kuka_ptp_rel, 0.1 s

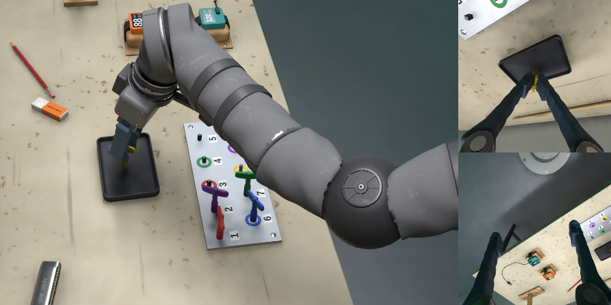R joints 88 57 -75 127 -127 127 -145, 400 -235 1036, 0 0 -100, 15 99 0, 124. L joints 65 13 -66 64 78 -92 57, 712 54 850, 33 -9 -94, 28 96 0, 6. Camera 471 837 1678, 7 -69 -72, -99 -15 5

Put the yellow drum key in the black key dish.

L: GRIP(30.1)
